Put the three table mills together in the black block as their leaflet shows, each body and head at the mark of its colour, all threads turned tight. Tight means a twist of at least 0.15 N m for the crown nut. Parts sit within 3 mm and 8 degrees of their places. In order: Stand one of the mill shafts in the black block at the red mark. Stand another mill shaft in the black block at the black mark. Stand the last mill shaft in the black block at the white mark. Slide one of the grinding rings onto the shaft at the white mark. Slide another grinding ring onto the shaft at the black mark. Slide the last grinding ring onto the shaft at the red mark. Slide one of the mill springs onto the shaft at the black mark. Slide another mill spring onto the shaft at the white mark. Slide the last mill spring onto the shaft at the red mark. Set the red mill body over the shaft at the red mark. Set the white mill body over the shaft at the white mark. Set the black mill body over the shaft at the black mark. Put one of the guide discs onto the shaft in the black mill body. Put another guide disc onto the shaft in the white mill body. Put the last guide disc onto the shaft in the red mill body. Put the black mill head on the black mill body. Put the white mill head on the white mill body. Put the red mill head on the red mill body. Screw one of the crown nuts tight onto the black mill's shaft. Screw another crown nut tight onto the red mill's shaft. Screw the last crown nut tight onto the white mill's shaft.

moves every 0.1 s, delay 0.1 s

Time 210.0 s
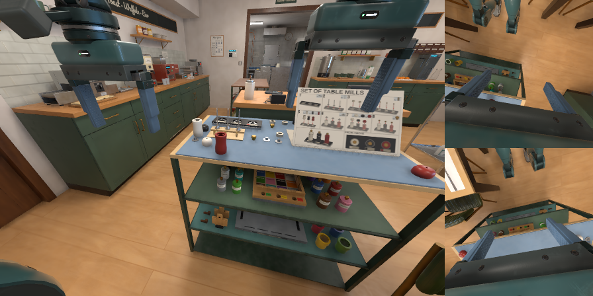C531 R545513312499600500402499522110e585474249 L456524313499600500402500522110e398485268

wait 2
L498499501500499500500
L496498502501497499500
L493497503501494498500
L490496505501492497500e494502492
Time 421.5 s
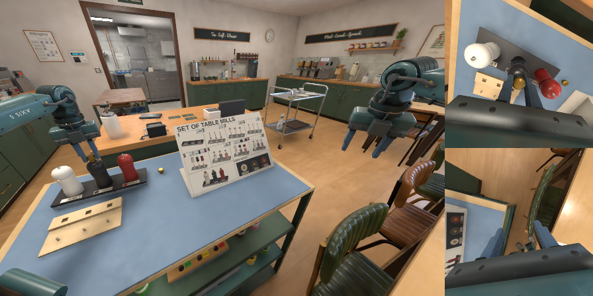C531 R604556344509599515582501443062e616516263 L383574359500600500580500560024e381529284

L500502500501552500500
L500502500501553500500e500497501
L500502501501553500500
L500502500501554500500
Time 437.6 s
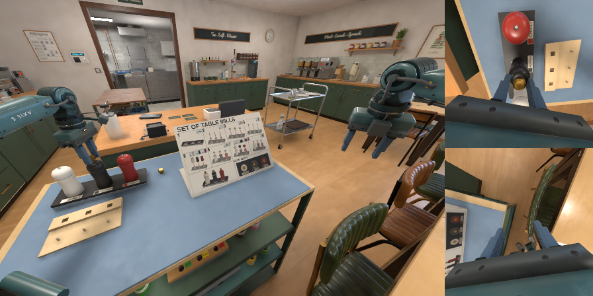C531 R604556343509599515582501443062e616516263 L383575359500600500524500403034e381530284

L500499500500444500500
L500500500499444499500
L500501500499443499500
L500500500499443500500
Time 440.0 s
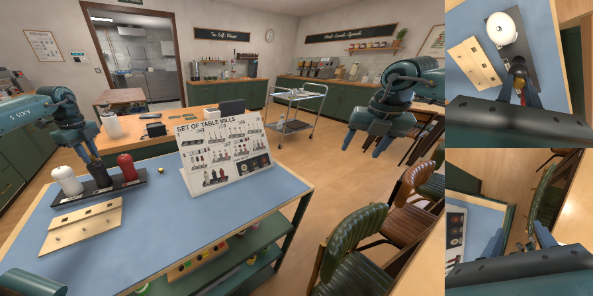C531 R604556343509599515582501443062e616516263 L383574358500600500524500597024e381529284

L500500500501557501500
L500500500501557500500
L500500501501556500500
L500500501501556500500
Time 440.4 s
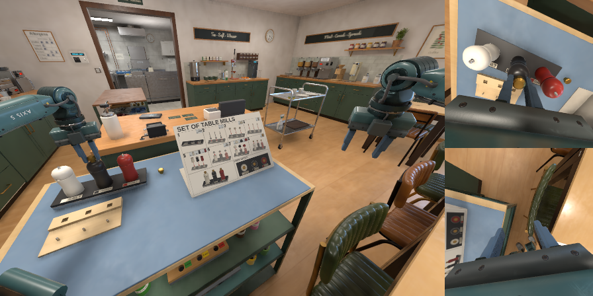C531 R604556344509599515582501443062e616516263 L383574358500600499588500548024e381528284

L500500500501556500500
L500500500501557500500
L500500500501557500500e500497499
L500500501501556500500
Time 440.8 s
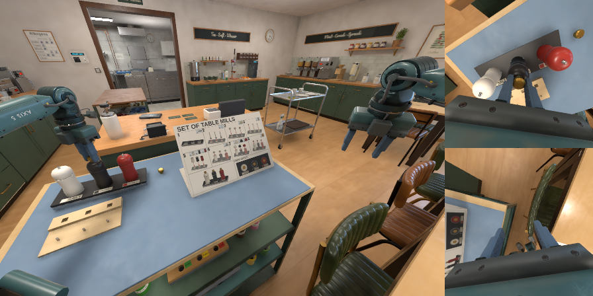C531 R604556343509599515582501443062e616516263 L383575358500600499595500468024e381529284

L500500501502556500500
L500500501502557501500
L500500500501557501500
L500500501501556501500
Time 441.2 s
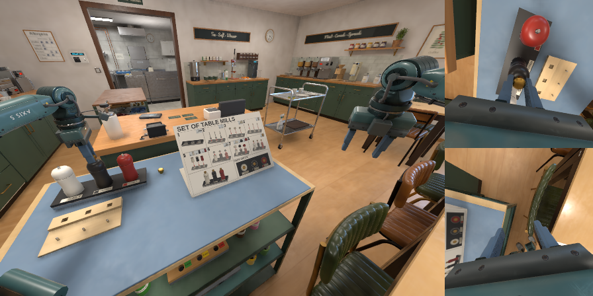C531 R604556343509599515582501443062e616516263 L383574358500600500541500409024e381529284

L500500501501556500500
L500500501501556500500e500498500
L500500501502557500500
L500500501502557500500
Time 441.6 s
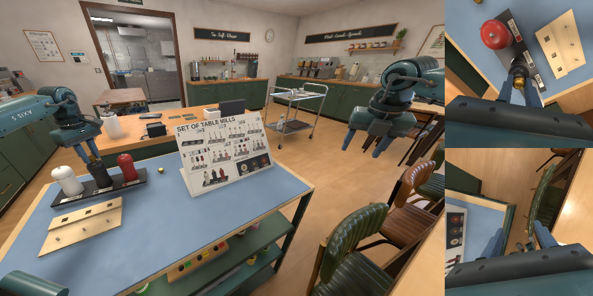C531 R604556344509599515582501443062e616516263 L383575358500600499461499408024e381529284

L500500501501557500500
L500500501501552500500
L500500500501533500500
L500500500501513500500
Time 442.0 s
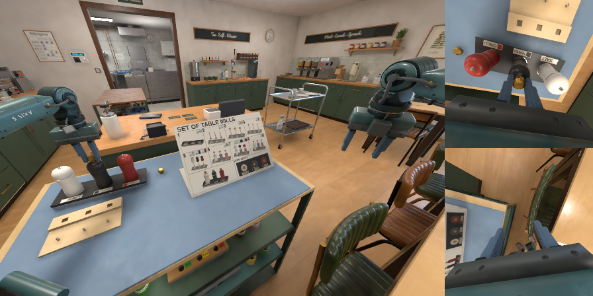C531 R604556343509599515582501443062e616516263 L383575359500600499406499465024e381530284

hold
hold
L500500500500499500510
hold
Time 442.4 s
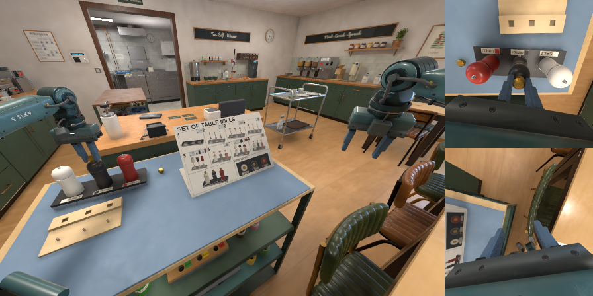C531 R604556343509599515582501443062e616516263 L383575359500600500403500476024e381530284

hold
hold
L500500500500496500500
L500500500500477499500
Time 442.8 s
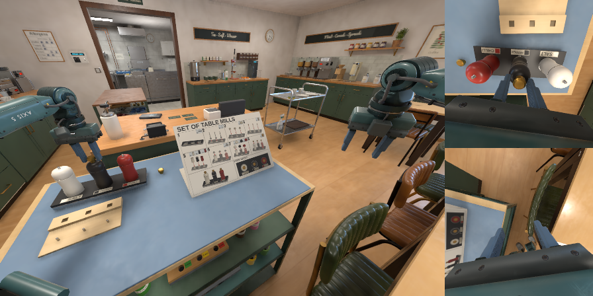C531 R604556343509599515582501443062e616516263 L383575359500600500403500476034e381530284

L500500500500457499500e500496500
L500501500500446500500
L501500500499444500500
L500500500499444499500
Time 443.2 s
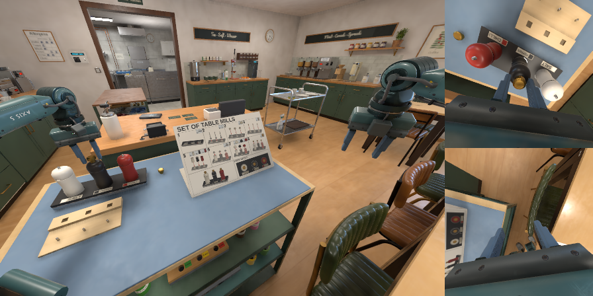C531 R604556343509599515582501443062e616516263 L383575359500600500428500430034e381529284

L500500500500444499500
L500500500500444500500
L500500500499443500500
L500500500499443500500e501497501
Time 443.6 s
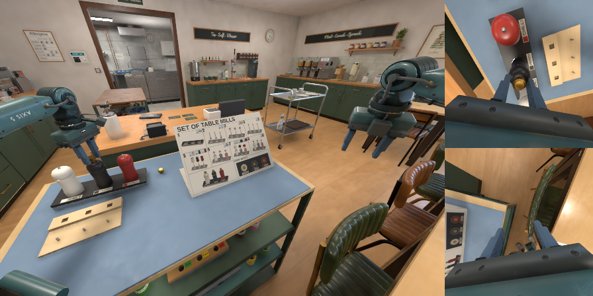C531 R604556343509599515582501443062e616516263 L383575359500600500503500400034e381530284

L500500500499444500500
L500499500500444499500
L500500500500444499500
L500500500500444500500
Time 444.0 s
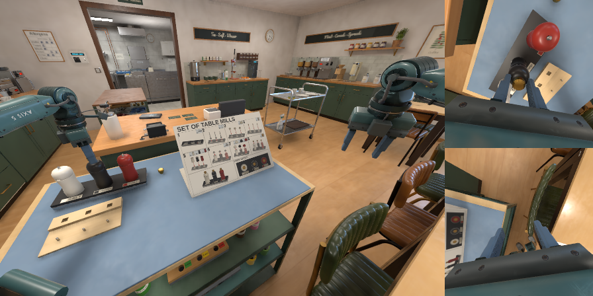C531 R604556343509599515582501443062e616516263 L383575359500600500576500434034e381529284

L500500500499444500500e501497501
L500500500499443500500
L500500500500443500500
L500500500500444500500
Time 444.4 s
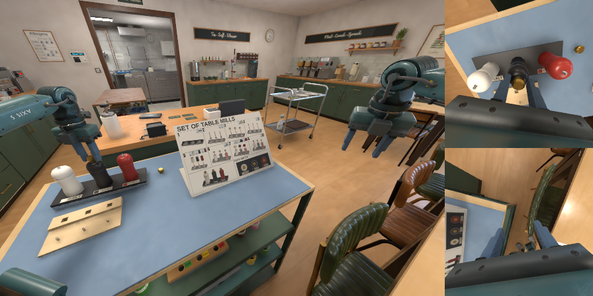C531 R604556343509599515582501443062e616516263 L383574359500600500599500512034e381528284

L500500500500444499500
L500500500499444499500
L500500500499444499500e500498499
L500500500499444500500
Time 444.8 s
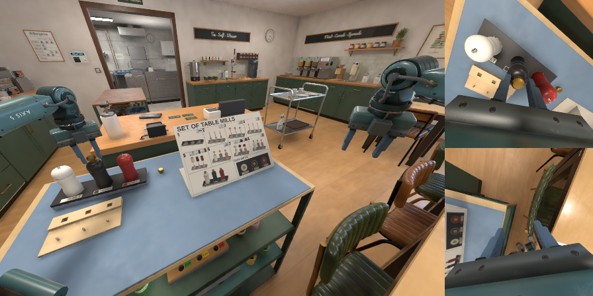C531 R604556344509599515582501443062e616516263 L383574359500600500559500581034e381529284

L500500500499447500500
L500501500500466500500
L500500500500487500500
hold
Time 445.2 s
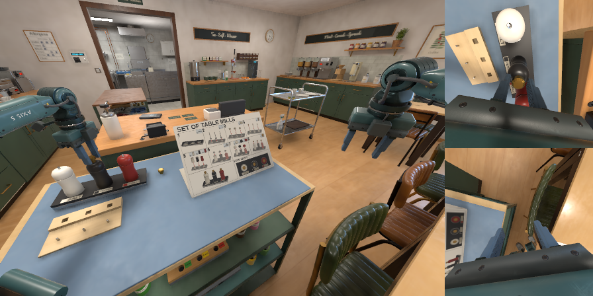C531 R604556343509599515582501443062e616516263 L383575359500600500493500600034e381529284

L500499500500500500466
L500500500
hold
hold
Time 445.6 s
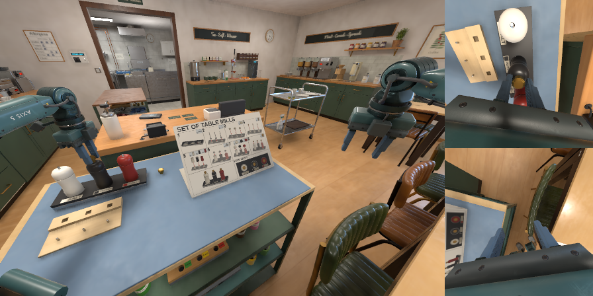C531 R604556343509599515582501443062e616516263 L383575359500600500491500600024e381529284

L500500500500504500500
L500500500500523500500
L500500500500544500500
L500500500501555500500e500498500
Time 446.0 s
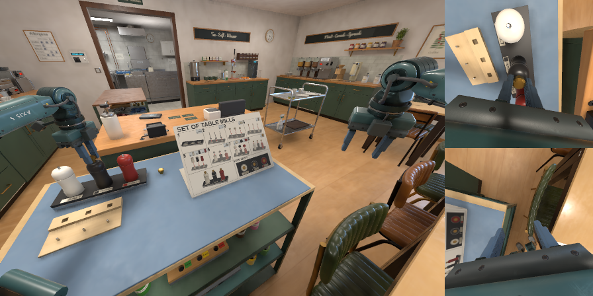C531 R604556343509599515582501443062e616516263 L383575358500600500505500600024e381529284

L500500500501556501500
L500500501501556501500
L500500501501557501500
L500500501501557500500
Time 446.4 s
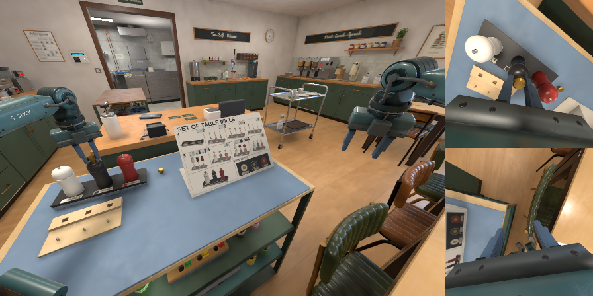C531 R604556343509599515582501443062e616516263 L383575358500600499576500566024e381529284

L500500500501556500500
L500500500501556500500e500497500
L500500500501557500500
L500500501501557500500
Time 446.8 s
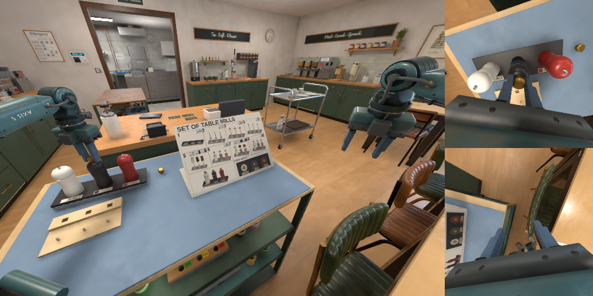C531 R604556344509599515582501443062e616516263 L383575358500600499599500489024e381529284

L500500501501556500500
L500500500501556500500
L500500500501557500500
L500500501501556501500
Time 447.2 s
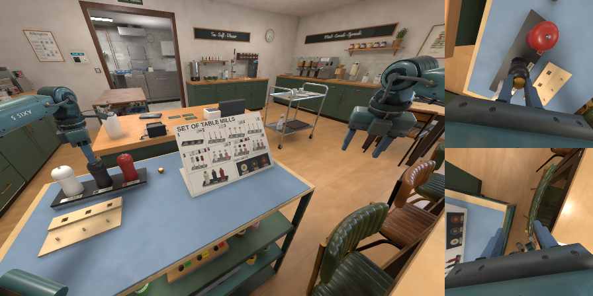C531 R604556344509599515582501443062e616516263 L383575358500600499559499419024e381529284

L500500501502556501500e499498499
L500500501502557500500
L500500501501557500500
L500500501501556500500
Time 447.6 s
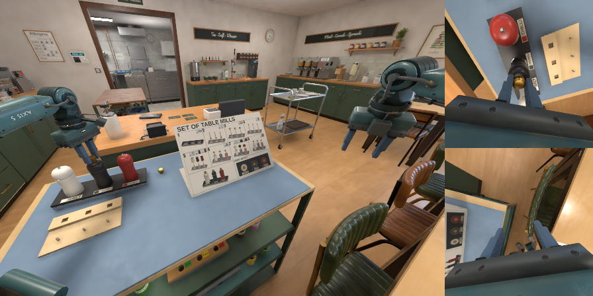C531 R604556344509599515582501443062e616516263 L383575358500600500480500402024e381529284

L500500501501556500500
L500500501502556500500
L500500501502553500500e499498499
L500500500501534500500
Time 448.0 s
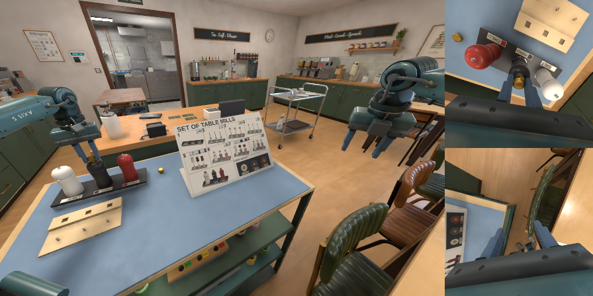C531 R604556343509599515582501443062e616516263 L383575358500600499414499448024e381530284

hold
hold
hold
L501500500500500500510
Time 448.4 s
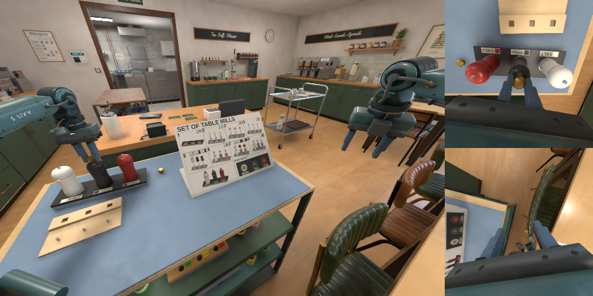C531 R604556343509599515582501443062e616516263 L383575358500600500403500476024e381529284

hold
L500500500
hold
L500500500500488500500
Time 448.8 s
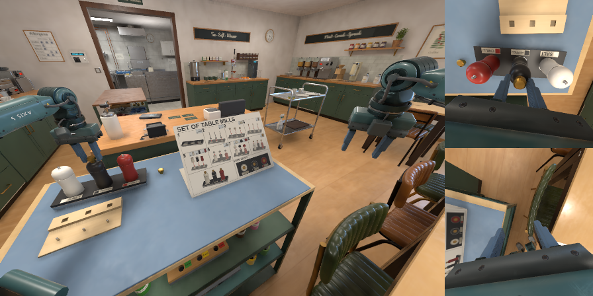C531 R604556343509599515582501443062e616516263 L383575359500600500403500476034e381529284

L500500500500466499500
L500500500500450499500
L499500500499445500500
L500500500499445500500
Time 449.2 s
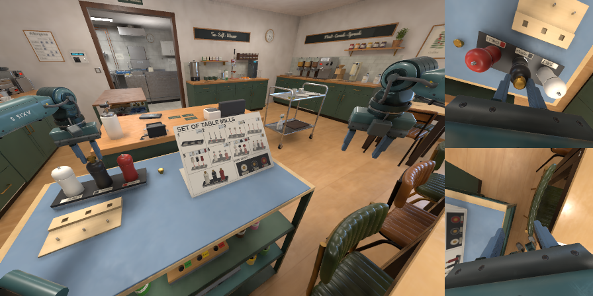C531 R604556343509599515582501443062e616516263 L383575359500600500421500438034e381530284

L500500500500445500500
L500500500500445500500e500497499
L500500500500445499500
L500500500500444499500
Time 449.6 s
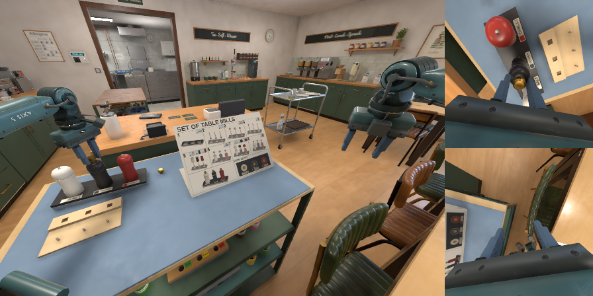C531 R604556343509599515582501443062e616516263 L383575359499600500490500400034e381529284

L500500500499444499500
L500500500499445500500
L500500500499445500500
L500500500500445500500e500496500
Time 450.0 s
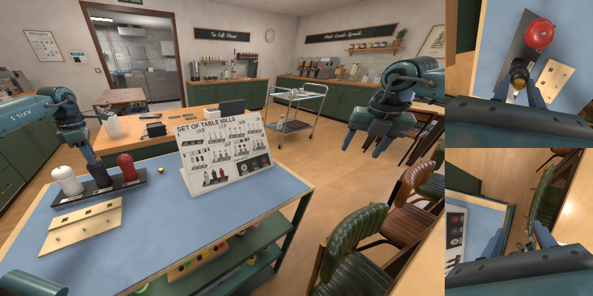C531 R604556343509599515582501443062e616516263 L383575359500600500566500425034e381529284

L500500500500445500500
L501500500500444500500
L500501500499444499500
L500500500499445499500
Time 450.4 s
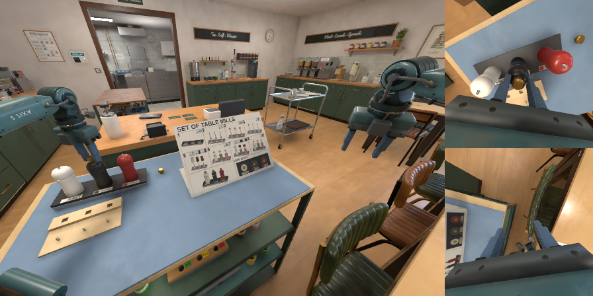C531 R604556344509599515582501443062e616516263 L383575359500600500600500496034e381529284

L500500500500445500500
L500500500500445500500
L500500500499444500500
L500500500499444499500e501495501
